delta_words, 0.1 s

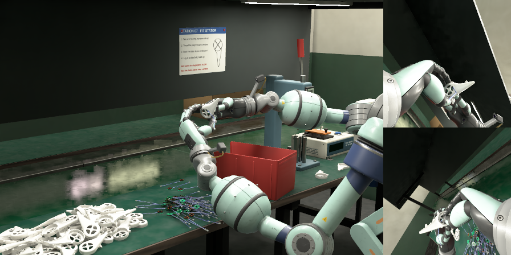R 50 271 1562, -49 4 -87, -86 12 49, 0, tips 15 40 123, 18 54 124, 6 45 63, -10 43 55. L 38 277 1544, 42 -38 82, 86 46 -23, 33, tips 15 -20 124, 24 -68 125, 6 -68 125, -11 -43 56. Camera 539, 0 20 98, 100 0 0

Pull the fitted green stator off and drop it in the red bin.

R away 1 tipaway 0t502515494i502486494m500501499r500500500 L right 0 close 15t502477494i498512497m500511496r500500500
